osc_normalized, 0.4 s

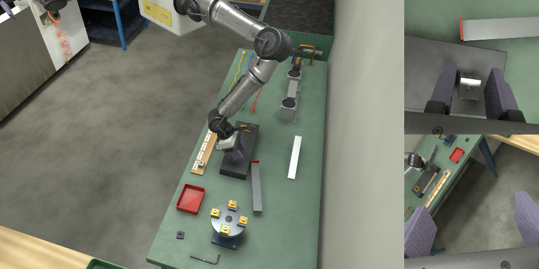R 593 -12 600, 5 79 -61, 94 -25 -25, 94. L 200 628 99, -26 47 -84, 87 49 0, 36. Base. Camera 849 1121 1026, -47 -51 -72, -73 68 -1

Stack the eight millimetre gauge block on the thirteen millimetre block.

[0.000, 0.000, 0.000, 0.000, 0.000, 0.000, -1.00, -0.029, -0.168, 0.111, 0.019, 0.019, 0.042, 0.16, 0.000, 0.000, 0.000]
